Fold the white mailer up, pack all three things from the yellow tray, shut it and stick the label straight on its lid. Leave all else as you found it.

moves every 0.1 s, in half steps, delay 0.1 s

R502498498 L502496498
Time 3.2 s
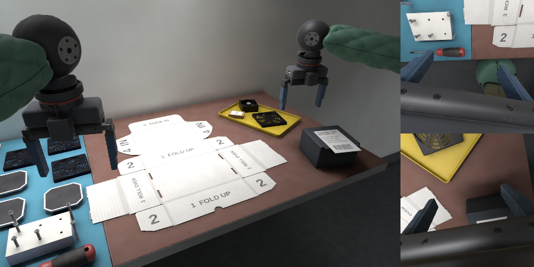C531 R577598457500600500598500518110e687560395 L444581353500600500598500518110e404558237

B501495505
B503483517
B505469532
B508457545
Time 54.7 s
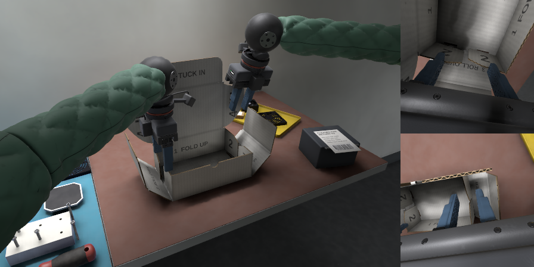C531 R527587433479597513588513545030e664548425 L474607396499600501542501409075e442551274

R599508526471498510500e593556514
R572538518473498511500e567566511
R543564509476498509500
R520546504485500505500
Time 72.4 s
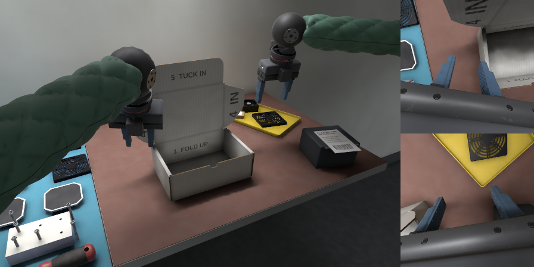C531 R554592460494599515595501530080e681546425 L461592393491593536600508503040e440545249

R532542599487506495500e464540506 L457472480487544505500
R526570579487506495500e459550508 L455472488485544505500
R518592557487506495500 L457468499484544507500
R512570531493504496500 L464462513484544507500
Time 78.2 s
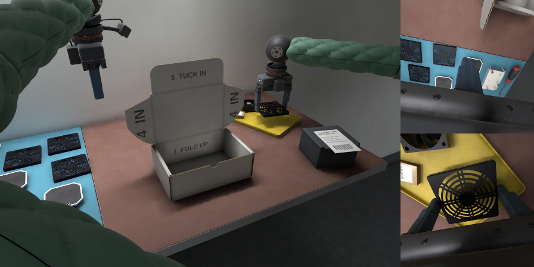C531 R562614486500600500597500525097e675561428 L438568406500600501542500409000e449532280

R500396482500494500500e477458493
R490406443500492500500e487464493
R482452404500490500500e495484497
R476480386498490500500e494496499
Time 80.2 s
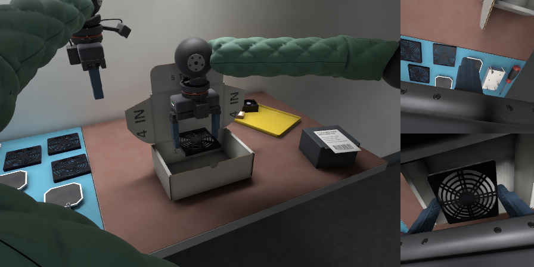C531 R493602406501600499591499542097e622549412 L438568406501600501542500409000e449532280

R490606500e474570498 L506494501
R503576503e487554501
R504540499
R503518497
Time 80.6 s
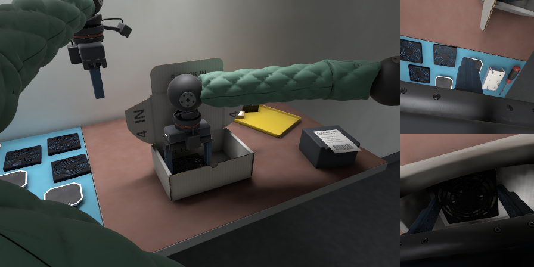C531 R490621406501600500591500542097e617559411 L438568407500600501542500409000e450532281

R502516498
R502510500
R502502500500500500509
hold
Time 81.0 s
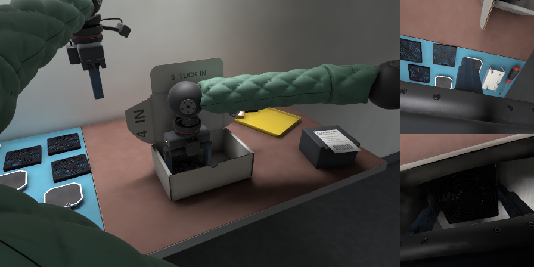C531 R490624406500600500591500542097e617561411 L438568406500600501542500409000e450532280

hold
hold
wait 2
R502444498
R504392499e490458488
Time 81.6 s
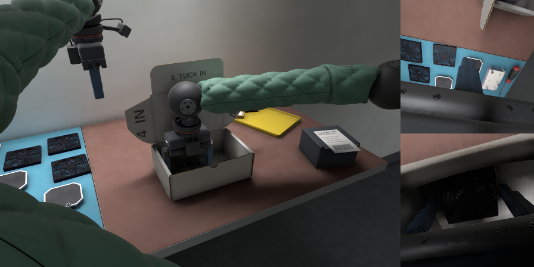C531 R490624406501600500591500542106e617561411 L438568406500600501542500409000e450532281

R508368500e493446486
R517380506500500500497e498454489
R553416522e535468510
R592456538
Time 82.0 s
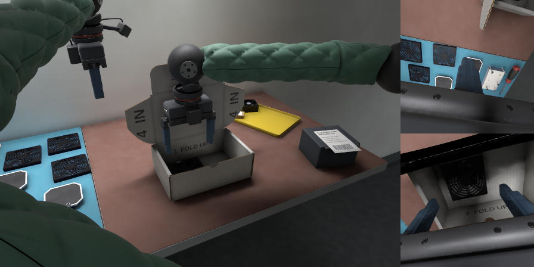C531 R491600406500600500591500542106e618549410 L438568406500600501542501409000e449532280

R611484547500500500497
R615494547500500500497e596510539
R616496548500500500497e599510536
R617496546498500500497e596514531
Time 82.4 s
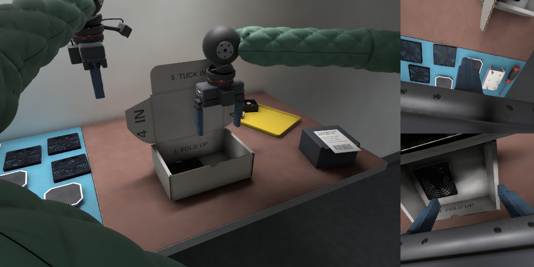C531 R513595416500600500591500542100e640546419 L438568407500600501542500409000e450532281

R613498545498500500497e595514525
R616498550500500500497e598516521
R611498555500502500497e591516516
R601500565500506498497e577516511
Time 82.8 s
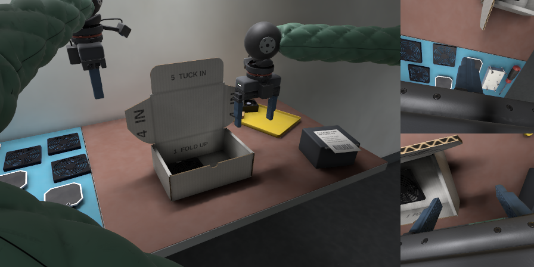C531 R538594426500600500591500542094e665547424 L438568406500600501542500409000e449532280

R559500585500510498497e536518506
R521504609500512500497e491520504
R496506620500512500497e463518502
R490506623500512500497e449518501
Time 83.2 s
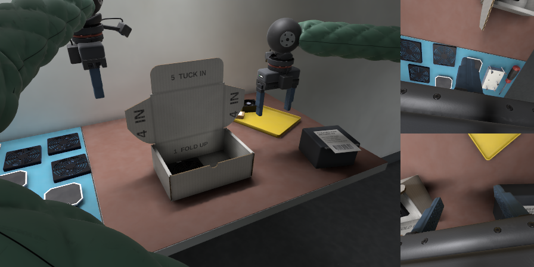C531 R552595445500600500593500536088e677549426 L438568406500600501542501409000e449533280

R490506623500512500497e439520499
R490506623502514500497e425522498
R488504620502514500497e415522494
R488504622502512500497e402524489
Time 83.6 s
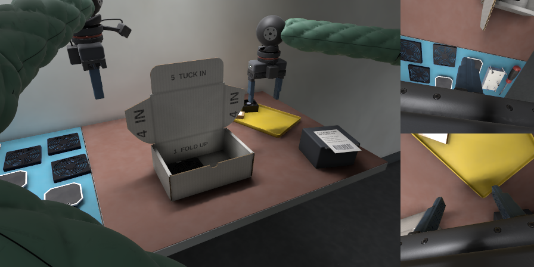C531 R550597473500600499596500527082e668551426 L438568406500600501542500409000e449532280

R489510618502512500497e389526484
R488520612502512500497e372532476
R491546596504508501497
R493570578504506501497
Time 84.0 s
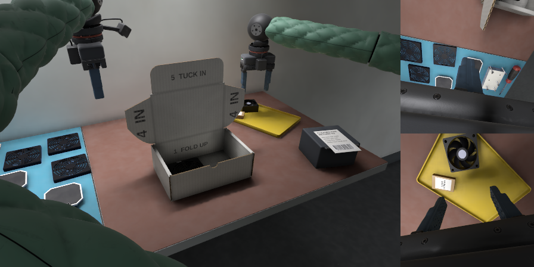C531 R547600499500600498598500518076e649555423 L438568406500600501542500409000e449532280

R498554545502504498497
R502518511
R505498497
hold
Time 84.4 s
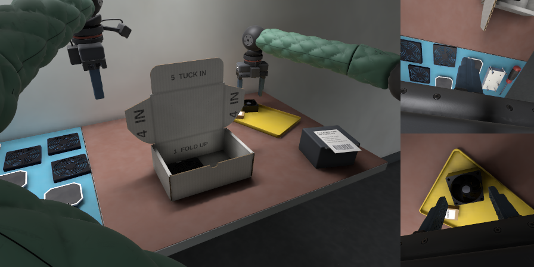C531 R546611510501600499599499515071e637561420 L438568407501600501542500409000e449532280

R501500496502500502507
R500518500502502502500
R501538504502504500500
R502536502
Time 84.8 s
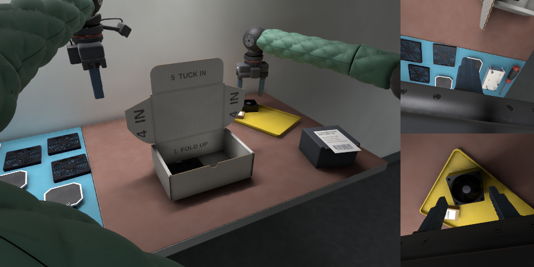C531 R546612510500600500599500514078e637562421 L438568406500600501542500409000e449532280

R503526497
R505520495500500502500
R505518497
R505510497
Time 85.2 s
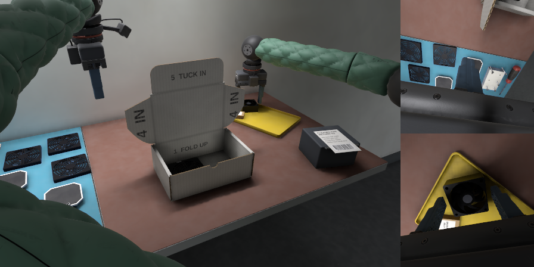C531 R545619511500600501599500513078e637566421 L438568406500600501542500409000e449532280

hold
hold
R505496497500500500497
hold
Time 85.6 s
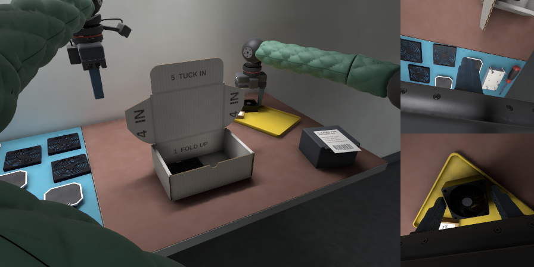C531 R545621511500600500599500513078e638567421 L438568406500600501542500409000e449532280

hold
R503498497500500500497
hold
R503498495500500500497
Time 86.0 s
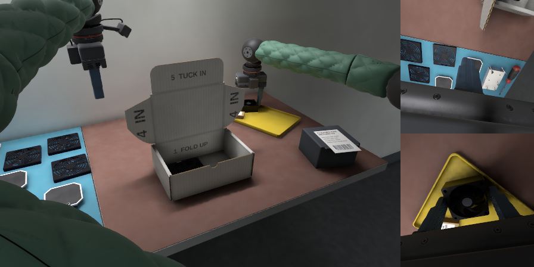C531 R545621511500600500599500513072e637567421 L438568406500600501542500409000e449532280

R505496495
R505496497502500500497
hold
R505496497500500500497
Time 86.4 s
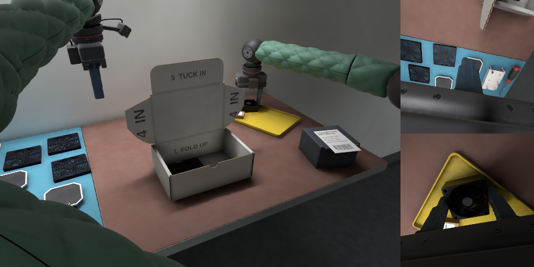C531 R545621511500600501599500513066e638567421 L438568406500600501542500409000e449532280

hold
R503496497500500502497
hold
hold
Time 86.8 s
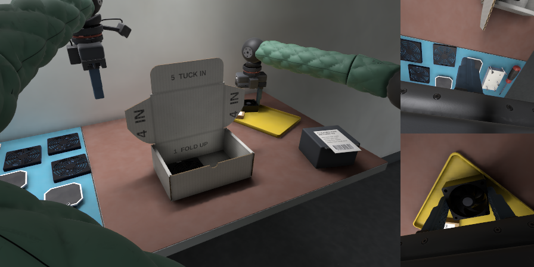C531 R545621511499600501599501513065e638567421 L438568406500600501542500409000e449532280

R505496497
R505480497
R505460497e453490482
R505450495
R503448495
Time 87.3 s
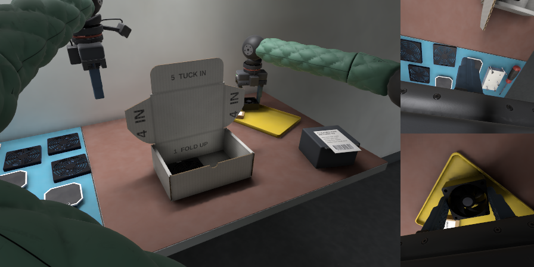C531 R545618511499600500599501513065e637565421 L438568406500600501542500409000e449532280

R503470495
hold
R505498497
hold
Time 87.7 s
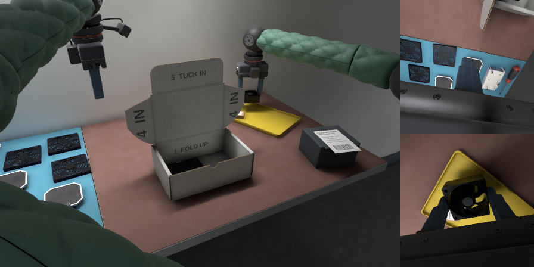C531 R545611511499600501599501513065e637562420 L438568406500600501542500409000e449532280

R505490495
R504448491500496500500
R503402484500492500500
R502412462500490500500
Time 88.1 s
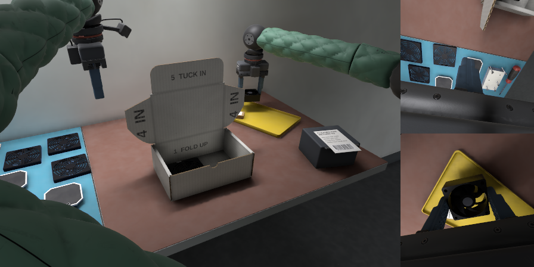C531 R546607511499600500599501514065e637560420 L438568406500600501542500409000e449532280

R503454437500488500500e525482506
R506476424500488500500e545488512
R504484405500486500500e553492511
R503494382498484500500e555500512
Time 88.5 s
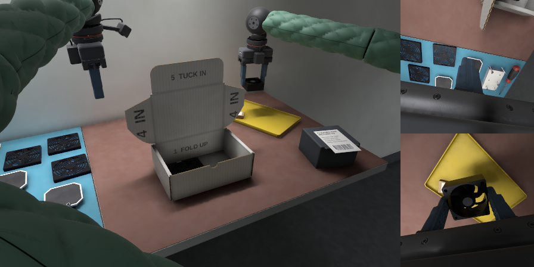C531 R546594499499600501597500523065e648552422 L438568406500600501542500409000e449532280

R504498370498484500500e551506511
R503496372498484502500e541510509
R503498374498482502500e529506506
R503498372498484500500e522502503
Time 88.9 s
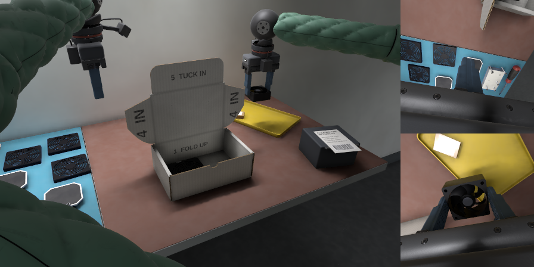C531 R546594473499600502594500534065e665550425 L438568406500600501542500409000e449532280

R504498370498490500500e512504503
R501498373e506506501
R490498377e488502499
R473498381e466500497
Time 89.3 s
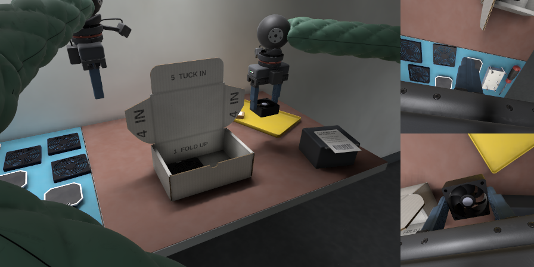C531 R546594445499600501591500542065e672548425 L438568406500600501542500409000e449532280

R439498405e426500492
R406498426e390506486
R390498443e378508480
R390502450e377508473
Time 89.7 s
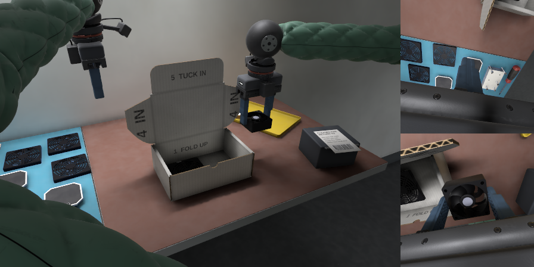C531 R533594424499600501591500542065e659546423 L438568406500600501542500409000e449532280

R407528457e395520475
R429560468
R458592485
R488608499e471570504
